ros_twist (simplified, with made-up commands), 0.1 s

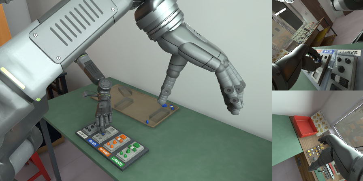R 579 -179 473, 0 0 -100, 100 0 0, 96, tips 15 -12 123, 21 106 124, 4 106 125, -13 107 122, -28 104 102. L 235 265 44, 12 -32 -94, -12 93 -34, 4, tips 15 -37 124, 24 -55 126, 6 -58 126, -10 -43 56, -22 -42 51. Base. Camera 529 -522 661, -14 88 -45, 99 14 -3

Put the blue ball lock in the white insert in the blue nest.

right_twist: {linear: {x: 0.000, y: 0.000, z: 0.000}, angular: {x: 0.00, y: 0.00, z: 0.00}}
right_gripper: {position: 0.096}
right_thumb: {thumb_x: 0.000, thumb_y: 0.000, thumb_z: 0.000}
right_index: {index_x: 0.000, index_y: 0.000, index_z: 0.000}
right_middle: {middle_x: 0.000, middle_y: 0.000, middle_z: 0.000}
right_ring: {ring_x: 0.000, ring_y: 0.000, ring_z: 0.000}
right_little: {little_x: 0.000, little_y: 0.000, little_z: 0.000}
left_twist: {linear: {x: 0.005, y: 0.011, z: -0.007}, angular: {x: 0.00, y: 0.00, z: 0.00}}
left_gripper: {position: 0.000}
left_thumb: {thumb_x: 0.000, thumb_y: 0.000, thumb_z: 0.000}
left_index: {index_x: 0.000, index_y: 0.000, index_z: 0.000}
left_middle: {middle_x: 0.000, middle_y: 0.000, middle_z: 0.000}
left_ring: {ring_x: 0.000, ring_y: 0.000, ring_z: 0.000}
left_little: {little_x: 0.000, little_y: 0.000, little_z: 0.000}
cmd_vel: {linear: {x: 0.000, y: 0.000}, angular: {z: 0.00}}
